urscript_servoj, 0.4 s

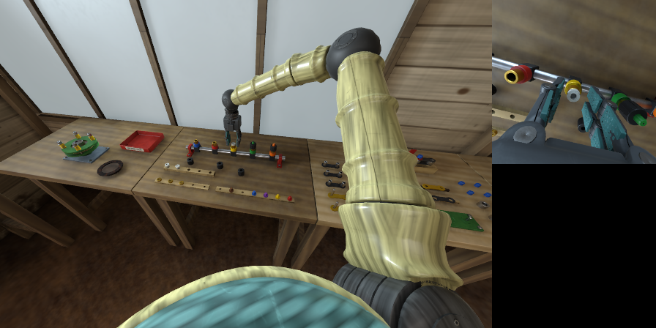R joints 120 30 36 84 125 60 65, 862 -260 114, 0 1 -100, -54 -84 -1, 43. Torso joints 662. Head -22 43. Camera 127 -32 666, 67 -28 -69, -38 -93 0
servoj([2.0985, 0.5217, 0.6358, 1.4675, 2.1772, 1.0425, 1.1320])
rq_move(157)
set_torso([0.662])
set_head([-0.3889, 0.7549])

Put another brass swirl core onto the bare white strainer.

servoj([2.1183, 0.5169, 0.6415, 1.4794, 2.1836, 1.0555, 1.1436])
rq_move(155)
